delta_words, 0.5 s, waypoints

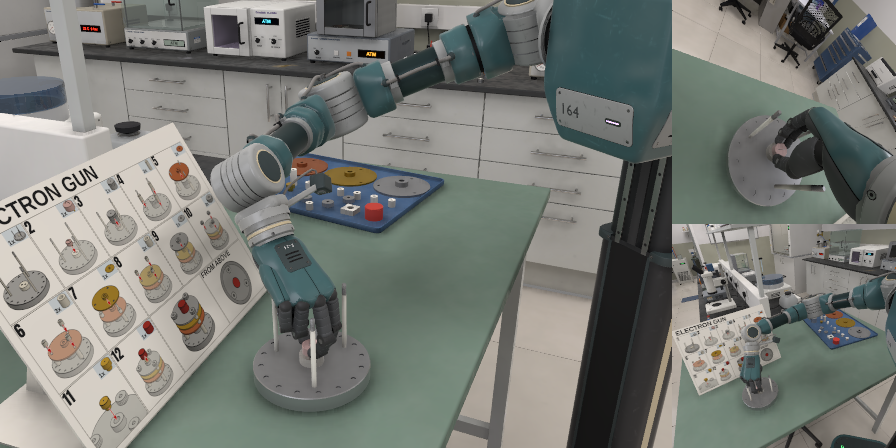R -36 471 685, 1 100 -1, 62 -1 -79, 14, tips 15 32 124, 24 60 125, 6 62 125, -10 43 56, -22 42 51. Base. Camera 523, 0 41 91, 100 1 0

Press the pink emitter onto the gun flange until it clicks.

R down 1 close 14t502522492i498490496m500489495r500500500l501499501 B500500500
